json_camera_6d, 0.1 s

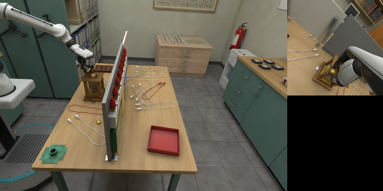R -406 -185 1206, -5 87 49, 100 3 4, 9, tips 19 44 177, 23 86 178, 10 63 99, -14 59 89, -30 58 80. Base. Camera 753, 6 -82 -57
{"arm": {"position": [-0.406, -0.185, 1.206], "rotation": [-0.014, -0.495, 0.869, 0.999, 0.034, 0.036], "gripper": 0.009, "thumb": [0.019, 0.044, 0.177], "index": [0.023, 0.086, 0.178], "middle": [0.010, 0.063, 0.099], "ring": [-0.014, 0.059, 0.089], "little": [-0.030, 0.058, 0.080]}, "base": [0.000, 0.000, 0.000]}

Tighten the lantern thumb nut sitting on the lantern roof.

{"arm": {"position": [-0.406, -0.186, 1.206], "rotation": [-0.014, -0.496, 0.868, 0.999, 0.034, 0.035], "gripper": 0.011, "thumb": [0.022, 0.041, 0.177], "index": [0.023, 0.089, 0.178], "middle": [0.010, 0.063, 0.098], "ring": [-0.014, 0.059, 0.088], "little": [-0.030, 0.058, 0.080]}, "base": [0.000, 0.000, 0.000]}
